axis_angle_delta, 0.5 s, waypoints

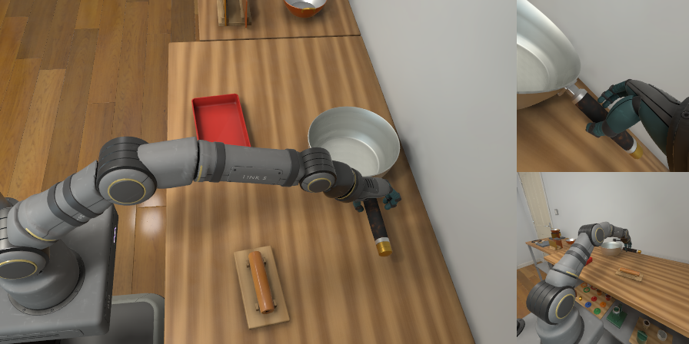R 732 58 75, 24 0 -97, 97 1 24, 41, tips 13 12 104, 20 66 105, 5 66 105. Base. Camera 413 -408 868, 9 58 -81, 99 -11 4

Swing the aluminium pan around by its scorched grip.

position: 0.0 0.0 0.0; gripper: 2.7; thumb: 0.0 0.4 0.0; index: 0.0 -1.0 0.0; middle: 0.0 -1.0 0.0
base: 0.0 0.0 0.0
